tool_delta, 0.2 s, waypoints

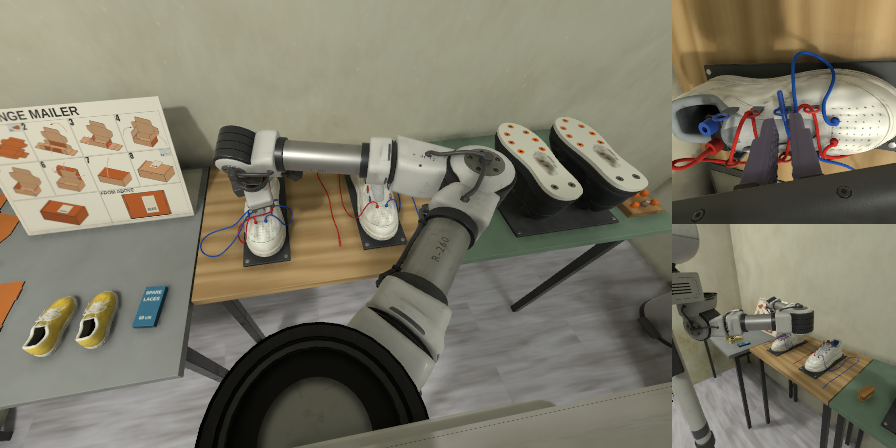R -168 501 447, -5 92 38, 30 38 -88, 12. Base. Head -9 54. Camera 619, 0 80 59, 100 0 0

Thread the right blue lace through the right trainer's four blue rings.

R522502504500482507500 B500500500
